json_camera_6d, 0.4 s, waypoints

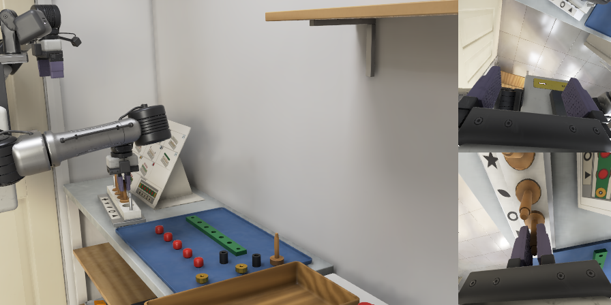R -343 110 1813, 4 97 22, 93 -11 35, 11. L -557 -248 1734, 3 97 22, 60 16 -78, 94. Base. Camera 596, -3 -97 -22
{"right": {"position": [-0.343, 0.110, 1.813], "rotation": [-0.365, -0.195, 0.910, 0.930, -0.114, 0.349], "gripper": 0.011}, "left": {"position": [-0.557, -0.248, 1.734], "rotation": [0.798, -0.159, 0.581, 0.601, 0.160, -0.783], "gripper": 0.094}, "base": [0.000, 0.000, 0.000]}

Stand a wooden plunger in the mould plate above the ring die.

{"right": {"position": [-0.343, 0.115, 1.814], "rotation": [-0.365, -0.196, 0.910, 0.930, -0.114, 0.349], "gripper": 0.028}, "left": {"position": [-0.557, -0.248, 1.734], "rotation": [0.798, -0.159, 0.581, 0.601, 0.160, -0.783], "gripper": 0.094}, "base": [0.000, 0.000, 0.000]}
